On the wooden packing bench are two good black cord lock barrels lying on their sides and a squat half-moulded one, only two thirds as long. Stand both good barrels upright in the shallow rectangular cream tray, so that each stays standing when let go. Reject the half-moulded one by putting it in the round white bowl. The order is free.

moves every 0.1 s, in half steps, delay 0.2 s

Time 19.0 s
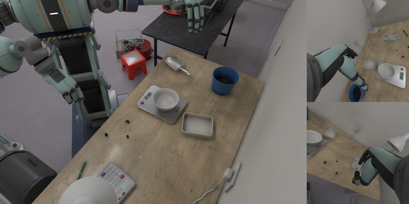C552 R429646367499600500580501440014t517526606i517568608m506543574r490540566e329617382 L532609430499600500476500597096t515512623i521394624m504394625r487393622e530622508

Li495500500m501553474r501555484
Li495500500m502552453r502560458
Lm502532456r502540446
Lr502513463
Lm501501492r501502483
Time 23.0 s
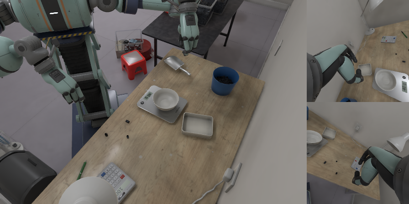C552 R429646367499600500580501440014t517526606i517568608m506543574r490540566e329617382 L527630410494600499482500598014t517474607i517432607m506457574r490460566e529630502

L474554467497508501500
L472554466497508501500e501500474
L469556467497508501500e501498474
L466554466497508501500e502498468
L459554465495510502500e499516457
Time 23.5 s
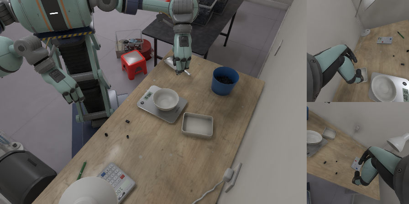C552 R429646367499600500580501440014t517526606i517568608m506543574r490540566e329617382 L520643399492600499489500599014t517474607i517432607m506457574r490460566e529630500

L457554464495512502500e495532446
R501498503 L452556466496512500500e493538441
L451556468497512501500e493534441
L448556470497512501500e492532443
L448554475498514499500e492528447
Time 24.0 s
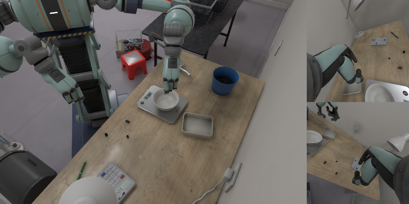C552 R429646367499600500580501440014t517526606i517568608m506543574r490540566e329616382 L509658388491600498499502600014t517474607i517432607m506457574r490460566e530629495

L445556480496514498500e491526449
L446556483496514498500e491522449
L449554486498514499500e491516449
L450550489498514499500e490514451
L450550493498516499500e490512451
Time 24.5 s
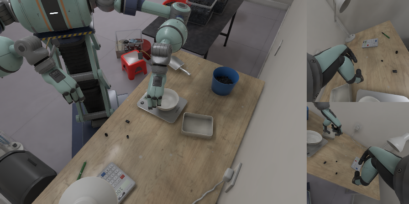C552 R429646367499600500580501440014t517526606i517568608m506543574r490540566e329617382 L495673381492600497512504599014t517474607i517432607m506457574r490460566e529631487

L453550497499516497500e491510454
L455548501499514497500e490510453
L458544504499514497500e490504455
L461544508499514497500e491500458
L464542509499514497500e491498458
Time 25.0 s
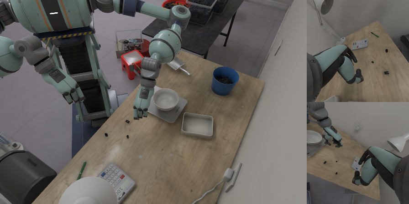C552 R429646367499600500580501440014t517526606i517568608m506543574r490540566e329617382 L482687378493600498526504597014t517474607i517432607m506457574r490460566e528631480

L467540513499514497500e491500460
L472536513501512498500e491500463
L475534515501512498500e491496463
L479532516499512497500e491498464
L481530517500510496500e492498467
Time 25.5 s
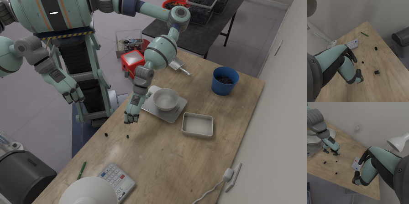C552 R429646367499600500580501440014t517526606i517568608m506543574r490540566e329617382 L473698380496600498538503592014t517474607i517432607m506457574r490460566e527629474

L482528518502510496500e492498467
L487524518501508498500e492494470
L489522517501508498500e492492470
L491520518501508498500e492496471
L492518516501506498500e493498474
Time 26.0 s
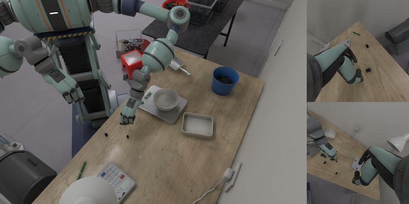C552 R429646367499600500580501440014t517526606i517568608m506543574r490540566e329617382 L469706384498600499547502588014t517474607i517432607m506457574r490460566e527627470

L493514514501504498500e493498474
L494512513501504498500e493498474
L497508512500504500500e493496477
L497506510500504500500
L497504507
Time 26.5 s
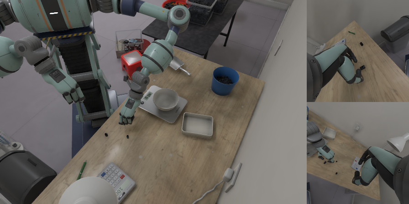C552 R429646367499600500580501440014t517526606i517568608m506543574r490540566e329617382 L468711387500600500552500586014t517474607i517432607m506457574r490460566e527625469

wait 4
L497500505
hold
hold
hold
L496502503
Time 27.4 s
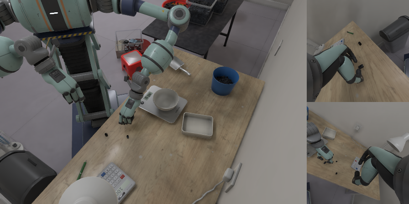C552 R429646367499600500580501440014t517526606i517568608m506543574r490540566e329617382 L468712388500600500553500585014t517474607i517432607m506457574r490460566e527625468

L496504500503500499500
L494506499
L494508499
L496510500
L497510501
L498510504
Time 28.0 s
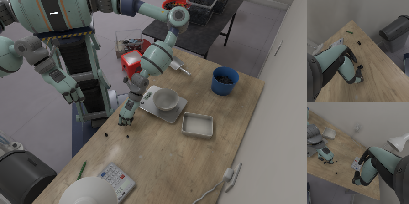C552 R429646367499600500580501440014t517526606i517568608m506543574r490540566e329617382 L467713387500600501553499585014t517474607i517432607m506457574r490460566e526626467

L497510505
L497510505
L498510504
L498510504
L498510504
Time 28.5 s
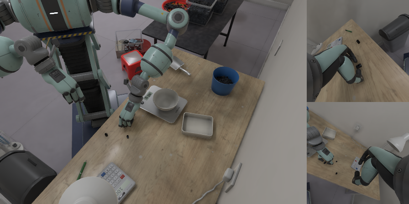C552 R429646367499600500580501440014t517526606i517568608m506543574r490540566e329617382 L467716387500600501553499585014t517474607i517432607m506457574r490460566e525627466

L496510505
L496508505
L497498505
R499500502 Li500500501
Li500500501
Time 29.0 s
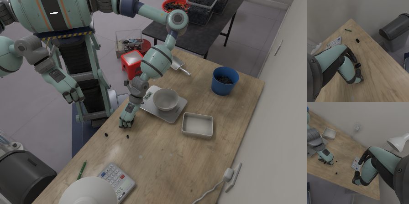C552 R429646368499600500580501440014t517526606i517568608m506543574r490540566e329617382 L467718387500600500553500585014t517473606i517433607m506457574r490460566e525628466

hold
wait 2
Lt500497500i500503500
L497500505498500499500t501495500i501505500
L497500507
Li500505500
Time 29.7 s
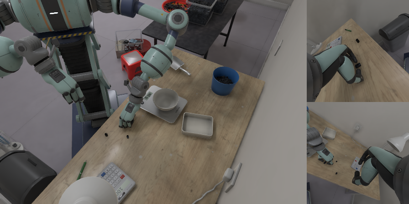C552 R429646367499600500580501440014t517526606i517568608m506543574r490540566e329617382 L467717387500600501553499585012t517472607i517434608m506457574r490460566e525628466

Lt500498500i500505500
Li501505500
Lt500498500i501505500
Lt500497500i501505500
Lt500499500i500501500
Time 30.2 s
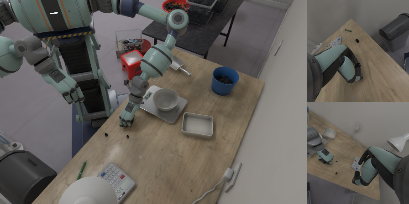C552 R429646367499600500580501440014t517526606i517568608m506543574r490540566e329617382 L467717387500600500553500585004t518468607i519441608m506457574r490460566e525628466

Lt500499498i500502498m500500499r500500499
Lt500497497i500503497m500500497r500500497
Li500503498
Lt500496499i500504499m500500497r500500497
L496498505499504502500m500500497r500500497
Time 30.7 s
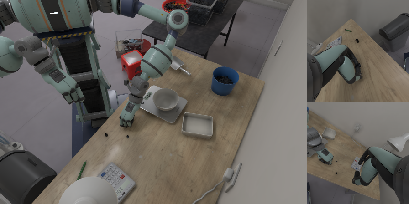C552 R429646367499600500580501440014t517526606i517568608m506543574r490540566e329617382 L467718387500600500553500585002t518466606i519443607m506456572r490459564e525628466

L496496505499514502500i501504499m500500497
L496496505500526500500m500500497r500500497
L494494504500534500500
L496496503500536500500t501496498i501504498m500500497r500499497
L497496501498536499500
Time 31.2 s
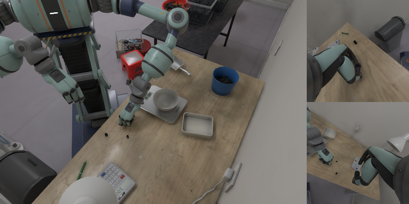C552 R429646367499600500580501440014t517526606i517568608m506543574r490540566e329617382 L467717388500600500564500577001t517466606i519444608m506456568r490459560e525626465

L496496503498542499500e488534483
L496496505500548500500i500504498m500499498r500499499e487554489
L497496505502554501500
L496496503499562502500
L496496503499566502500
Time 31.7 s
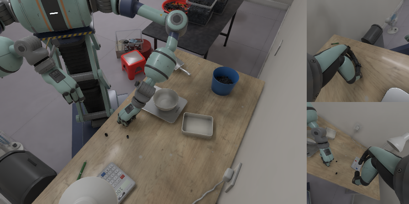C552 R429646367499600500580501440014t517526606i517568608m506543574r490540566e329617382 L467717387500600500588500548001t518466606i519444608m506456565r490458557e524627462

L496500505500568500500
L496498503498568499500
L496500503498566499500e456514430
L498500504500562500500
L498500504501558498500
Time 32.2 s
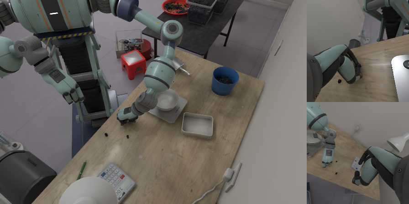C552 R429646367499600500580501440014t517526606i517568608m506543574r490540566e329617382 L466716387499600500599501490001t518466606i519444608m506455564r490458557e519634454

L498502504501548498500
L498502504500534500500
L498502504500520500500
L500502504499510497500
hold
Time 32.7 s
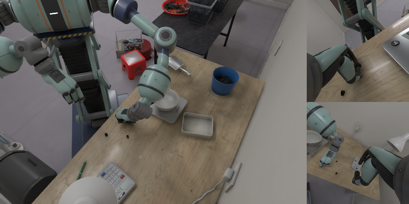C552 R429646367499600500580501440014t517526606i517568608m506543574r490540566e329617382 L466717387499600501586502449001t518466606i519444608m506455564r490458557e512635443

L501500503500500500500
hold
hold
L498500504t500498499i500502499
Lt500500501i500501500
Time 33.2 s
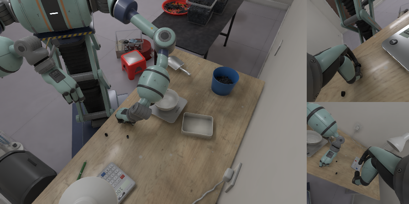C552 R429646367499600500580501440014t517526606i517568608m506543574r490540566e329617382 L466717387499600501585501447001t518466606i519444608m506455564r490458557e511635442

Lt500501500i500499500
hold
Lt500502500i500498500
Lt500502500
Lt500506501i499494500m500500501
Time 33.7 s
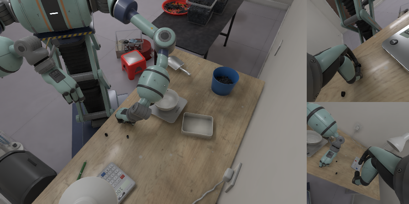C552 R429646367499600500580501440014t517526606i517568608m506543574r490540566e329617382 L466717388499600501585501447003t518467606i518443608m506455564r490458557e511635442

Lt499508500i498490500m500501505r500501504
Lt499506500i499492500m500501507r500502506
Lt499502500m500501507r500502506
Lt500499500m500500505r500501505
Lm500500503
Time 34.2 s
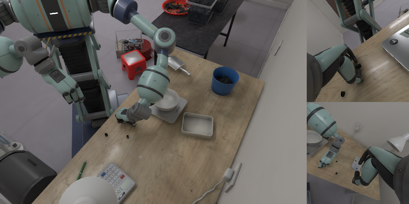C552 R429646367499600500580501440014t517526606i517568608m506543574r490540566e329617382 L466717387499600501585501447015t517475606i517433608m506456570r490459562e511635442

L500490504498498499500m500500502r500500502
L500478504499496497500
L501472503499482497500
L499476502500462500500e509490509
L501482503500446500500
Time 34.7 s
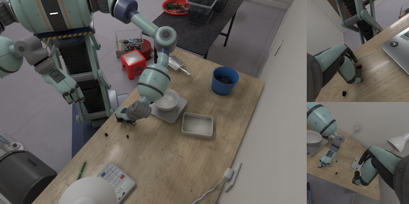C552 R429646367499600500580501440014t517526606i517568608m506543574r490540566e329617382 L466715388500600500586500449014t517474607i517433608m506457574r490460566e512634443

L501484503500438500500
L500490504500434500500
L501492503500434500500
L501492503500434500500e516492528
L500494504500434500500e515486525
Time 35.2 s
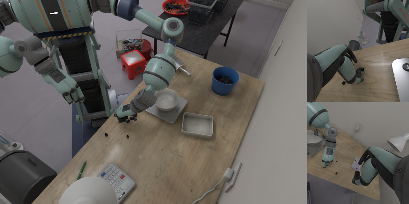C552 R429646367499600500580501440014t517526606i517568608m506543574r490540566e329617382 L466711387500600500600500499014t517474607i517433608m506457574r490460566e519631453

L502494505500434500500
L502496505500438500500
L501496503500442500500
L498498504500446500500
L497498505500450500500
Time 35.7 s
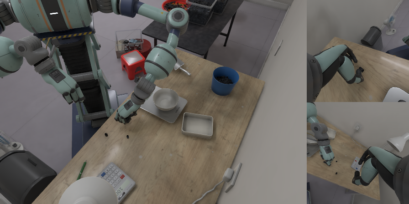C552 R429646367499600500580501440014t517526606i517568608m506543574r490540566e329617382 L467710388500600500584500554014t517474607i517433608m506457574r490460566e525626464

L499498506500450500500e499520506
L499498506501448498500e498546514
L499500506501444498500e493560514
L500500504500440500500
L500498504500436500500
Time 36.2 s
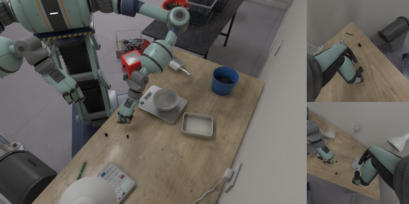C552 R429646367499600500580501440014t517526606i517568608m506543574r490540566e329617382 L466710388500600501551499586014t517474607i517433608m506457574r490460566e527628470

L498498504498434499500
L498500504498432499500
L500500504498432499500
L500500504500434500500
L497502505500434500500e469536449
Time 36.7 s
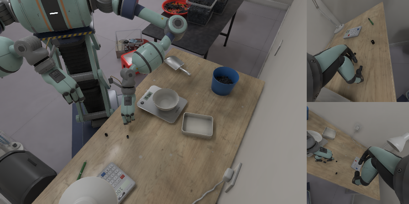C552 R429646367499600500580501440014t517526606i517568608m506543574r490540566e329617382 L467710388500600500493500600014t517474607i517433608m506457574r490460566e525638471

L497502505501434498500
L498502504501434498500
L497504505501434498500e459532442
L499506506501438498500
L498506504501448498500
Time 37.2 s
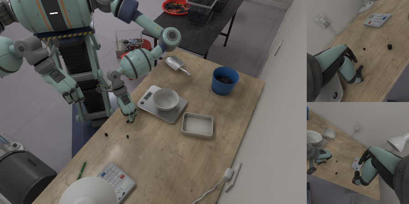C552 R429646367499600500580501440014t517526606i517568608m506543574r490540566e329617382 L466710389499600500437499578014t517474607i517433608m506457574r490460566e518648462

L498512504501466498500
L498514504500484500500
L501508503500494500500
L501502503
hold
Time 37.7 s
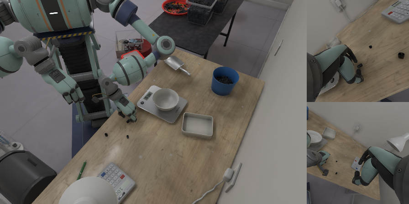C552 R429646367499600500580501440014t517526606i517568608m506543574r490540566e329617382 L466713389499600500415499553014t517474607i517433608m506457574r490460566e511654455

hold
hold
hold
L502498501
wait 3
L499500502498502499500
